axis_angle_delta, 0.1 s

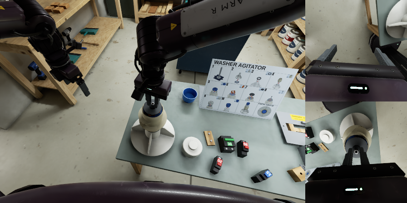R 432 20 1028, 0 0 -100, 34 94 -1, 20. L 502 340 1022, 0 0 -100, -50 -87 0, 110. Base. Camera 129 6 1463, 58 3 -81, 5 -100 0

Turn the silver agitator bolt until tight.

right position: 0.0 -0.1 0.0; rotation: 0.01 0.00 1.00 28.0
left position: 0.0 0.0 0.0; rotation: 0.91 0.41 0.07 0.1
base: 0.0 0.0 0.0
